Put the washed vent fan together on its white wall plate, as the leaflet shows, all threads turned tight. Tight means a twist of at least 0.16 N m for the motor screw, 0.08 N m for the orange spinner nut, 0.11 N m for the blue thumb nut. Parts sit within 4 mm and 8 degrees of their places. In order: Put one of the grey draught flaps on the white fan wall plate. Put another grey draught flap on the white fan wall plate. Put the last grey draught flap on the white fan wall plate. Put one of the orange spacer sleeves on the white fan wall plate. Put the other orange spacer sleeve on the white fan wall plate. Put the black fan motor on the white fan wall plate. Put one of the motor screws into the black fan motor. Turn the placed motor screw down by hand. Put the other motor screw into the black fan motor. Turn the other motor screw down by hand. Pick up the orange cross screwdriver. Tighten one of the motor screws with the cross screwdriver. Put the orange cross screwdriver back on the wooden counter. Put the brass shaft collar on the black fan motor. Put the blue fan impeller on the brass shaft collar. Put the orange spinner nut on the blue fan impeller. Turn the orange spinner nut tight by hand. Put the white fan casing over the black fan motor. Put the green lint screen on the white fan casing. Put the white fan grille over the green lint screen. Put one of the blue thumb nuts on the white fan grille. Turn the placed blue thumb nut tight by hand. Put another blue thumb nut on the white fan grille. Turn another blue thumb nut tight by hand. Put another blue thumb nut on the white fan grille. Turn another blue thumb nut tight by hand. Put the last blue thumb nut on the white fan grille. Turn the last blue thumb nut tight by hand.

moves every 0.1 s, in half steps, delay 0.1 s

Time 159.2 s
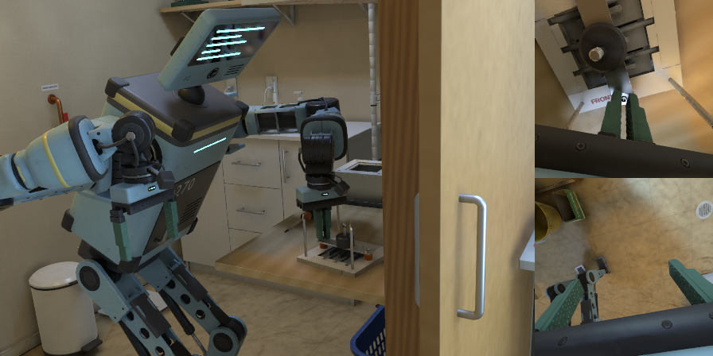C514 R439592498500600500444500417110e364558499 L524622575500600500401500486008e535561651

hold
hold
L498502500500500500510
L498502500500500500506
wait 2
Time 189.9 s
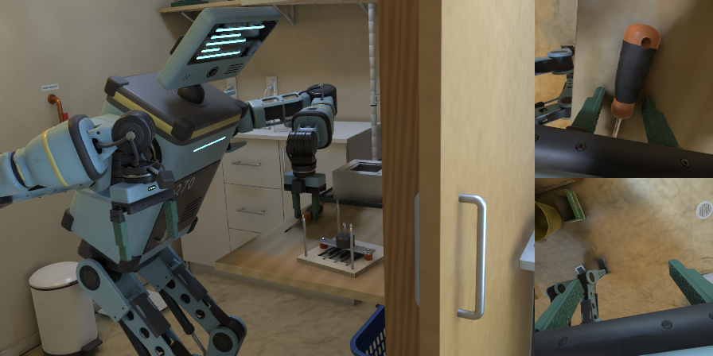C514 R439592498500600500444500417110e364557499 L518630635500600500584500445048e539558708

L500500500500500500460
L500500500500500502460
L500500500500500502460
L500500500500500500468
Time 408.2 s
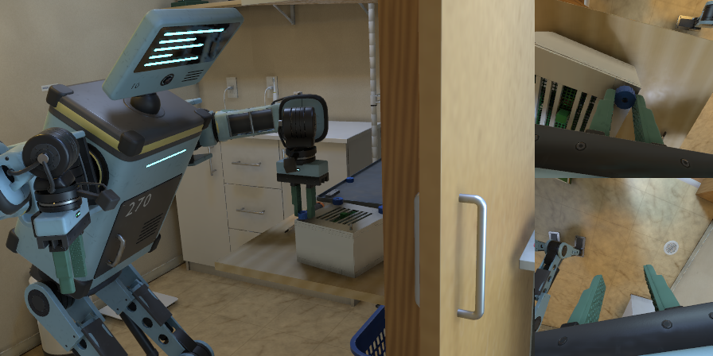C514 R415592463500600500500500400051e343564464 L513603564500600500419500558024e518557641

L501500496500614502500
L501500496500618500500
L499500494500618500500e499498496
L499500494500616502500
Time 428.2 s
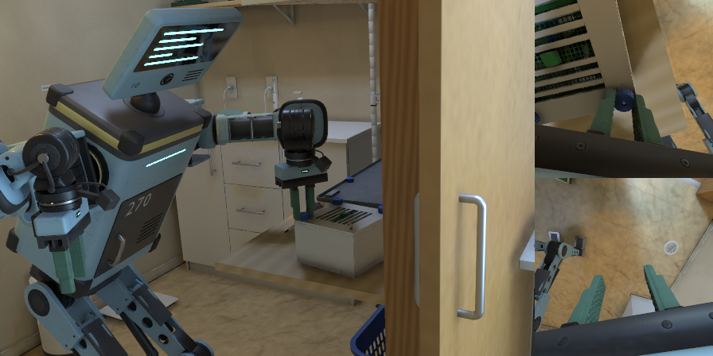C514 R415592463500600500500500400051e343564464 L513604563500600500406500465022e518563639

L500504498500542500500e500494500
L500504498500532500500
L500504498500514500500
hold
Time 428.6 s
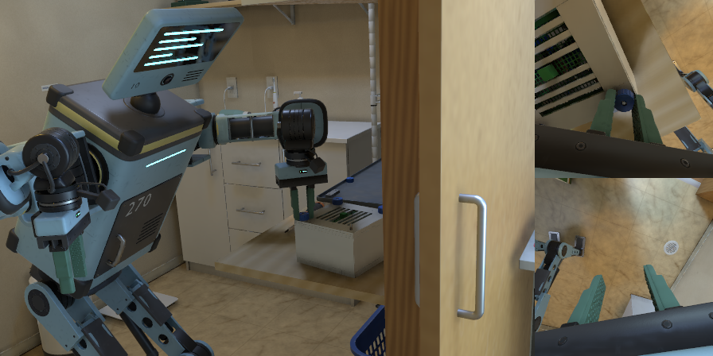C514 R415592463500600500500500400051e343564464 L513604563500600500401500484022e518562639

hold
L500504498500500500510
hold
L500502500
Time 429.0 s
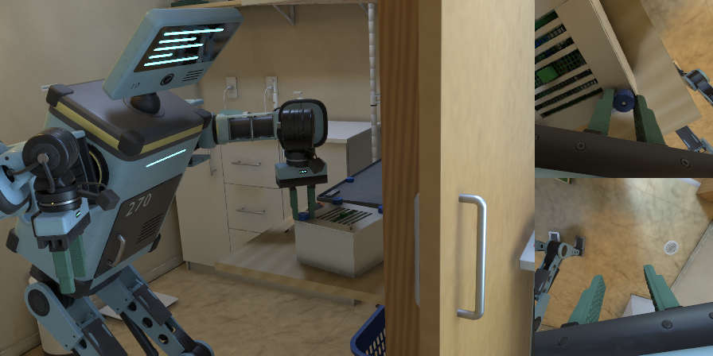C514 R415592463500600500500500400051e343564464 L513605563500600500401500485032e518562639

hold
L500500500500494500500
L500498500500458500500
L500496500500416500500
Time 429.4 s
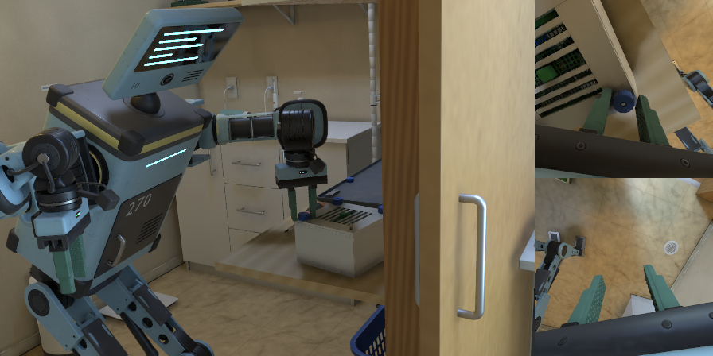C514 R415592463500600500500500400051e343564464 L513605563500600500404500473032e518562639

L500496500500398498500
L500498500500394498500
L500500500500394500500
L500500500500392500500
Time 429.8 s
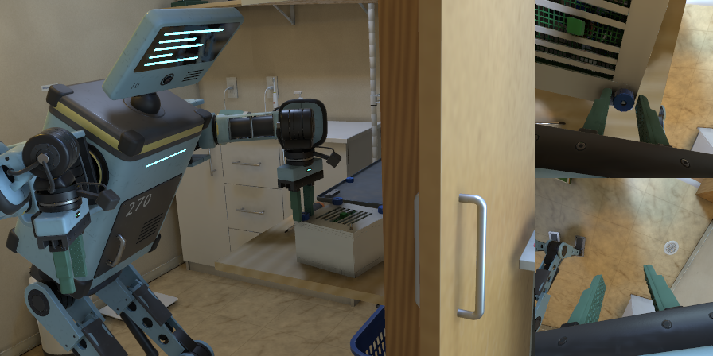C514 R415592463500600500500500400051e343564464 L513604563500600500450500414032e518562639

L500500500500394500500
L500500500500402498468e500494500
L500500500500436500500
L500500500500478500500
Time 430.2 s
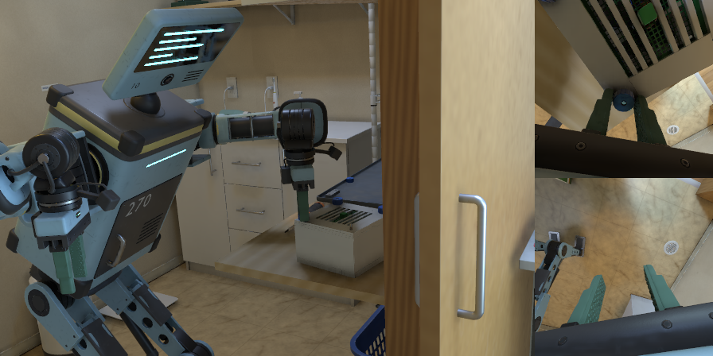C514 R415592463500600500500500400051e343564464 L513604563500600500513500401023e518562639

hold
hold
L500502500
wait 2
L500502500500524500500
L500502500500542500500
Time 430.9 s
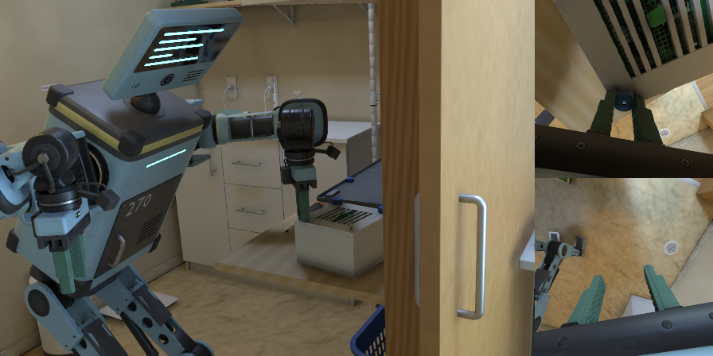C514 R415592463500600500500500400051e343564464 L513604563500600500509500400022e518562639

L500502500500534500500
L500502500500516500500
hold
hold
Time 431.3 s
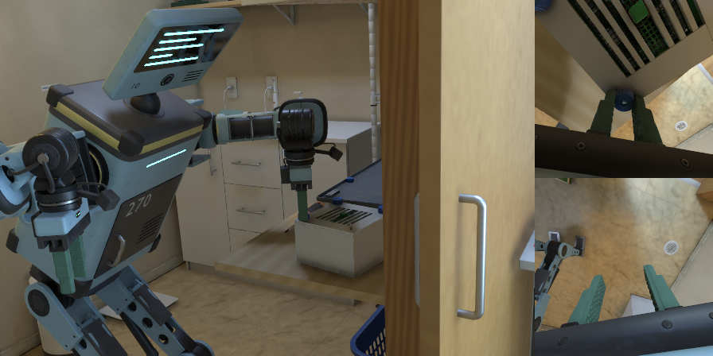C514 R415592463500600500500500400051e343564464 L513604563500600500495500400022e518562639

L500502500500502500510
hold
hold
L500500500500502500500
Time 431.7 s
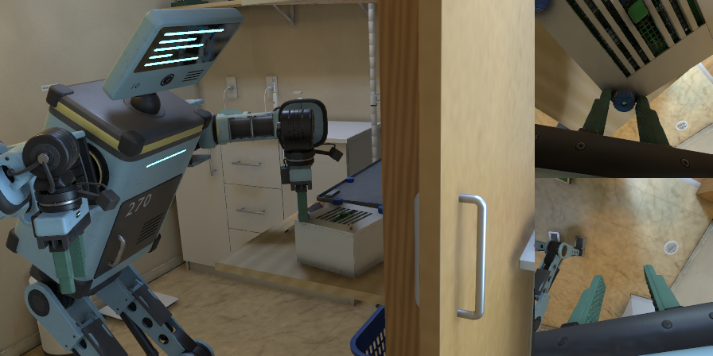C514 R415592463500600500500500400051e343564464 L513604563500600500494500400032e518562639

L500500500
hold
hold
L500484500
L501468504
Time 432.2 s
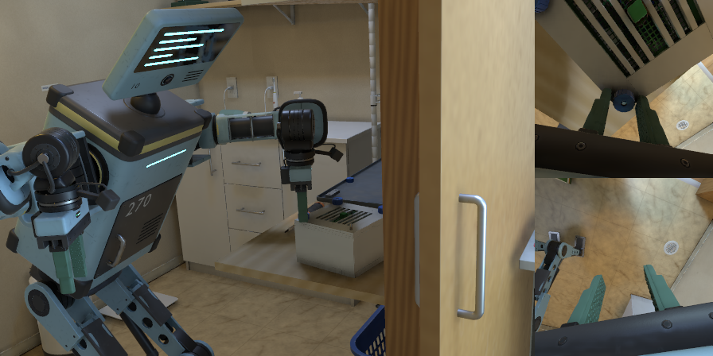C514 R415592463500600500500500400051e343564464 L513604563500600500494500400032e518562639

L509452527500496500500e501466527
L519448557500490500504e501448560
L529460588500478500500e501458586
L534480607500466502500
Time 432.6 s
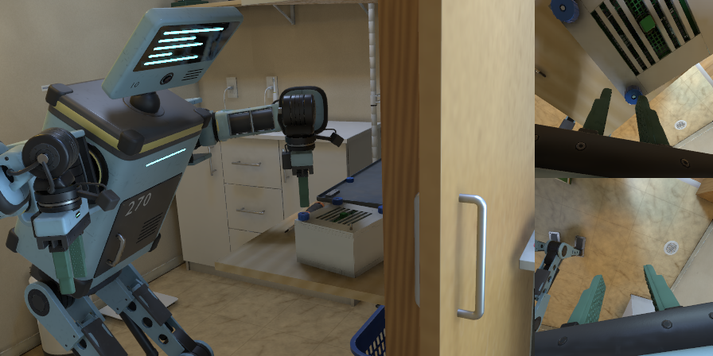C514 R415592463500600500500500400051e343564464 L515594571501600500499500400036e518553650

L536496615500458502500
L536500617500452500500
L536510617502448500500
L536514617502444500500e470508607
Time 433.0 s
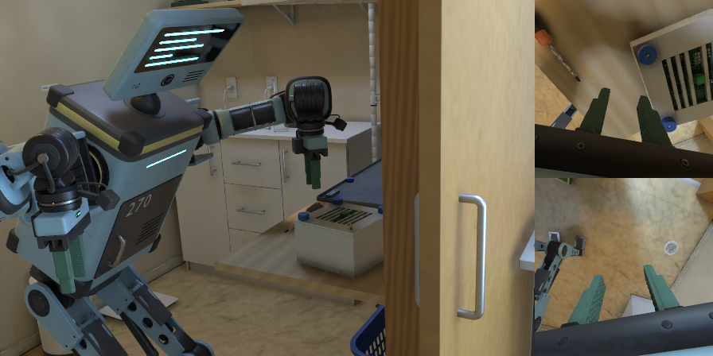C514 R415592463500600500500500400051e343565464 L523593596500600499531499405036e516555674

L536516615502440500500
L535516613500436500500
L534520615500434502500
L536520615500432500500
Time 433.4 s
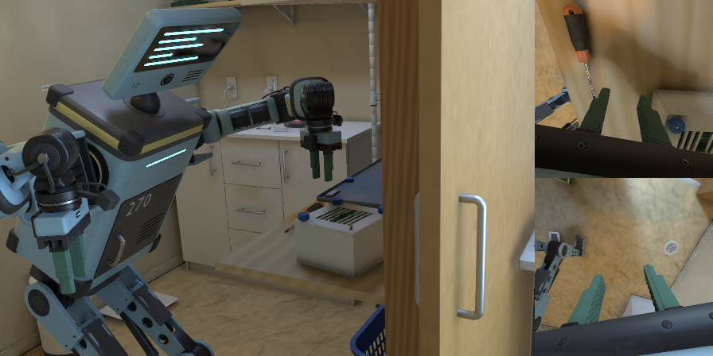C514 R415592463500600500500500400051e343564464 L530596617500600500566499424036e509557691

L536520617502430500500
L536520615502430500500
L535520613502430500500e447504561
L536520615502430500500
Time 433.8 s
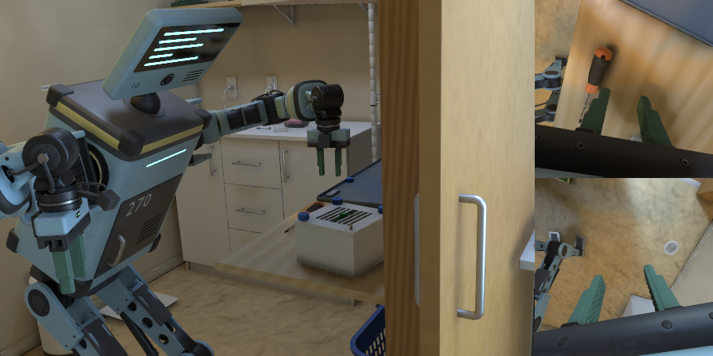C514 R415592463500600500500500400051e343564464 L537601642500600500594500466036e498561707

L536518615500432500500
L536520615500432500500
L536520615502434500500
L535522613502438500500
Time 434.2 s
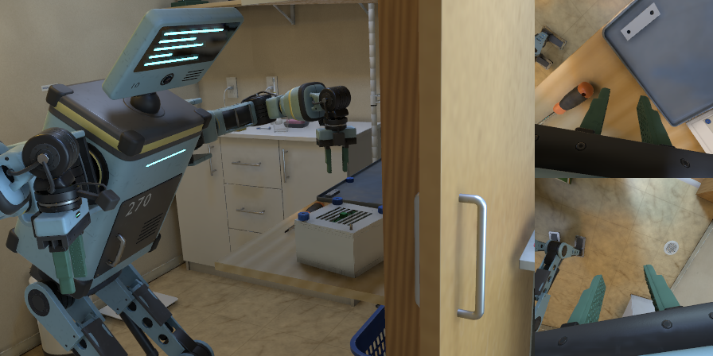C514 R415592463500600500500500400051e343564464 L546606670500600499597501524036e486563718

L536524615501440498500
L535524613501444498500
L536524615502448500500
L537526612502452500500
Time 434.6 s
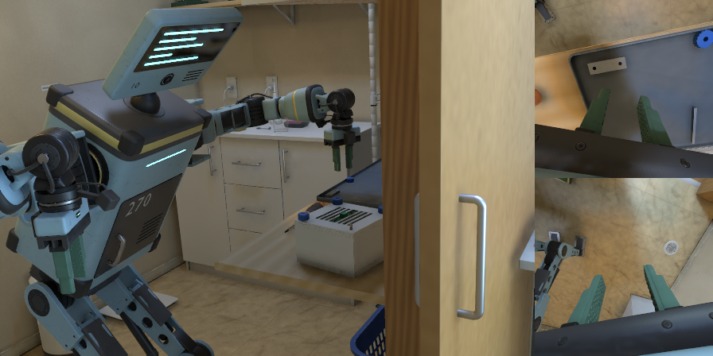C514 R415592463500600500500500400051e343564464 L554611694500600500578500563036e481564721

L535530605502460500500
L531532595502468500500
L526534576501480498500
L518532553501490498500
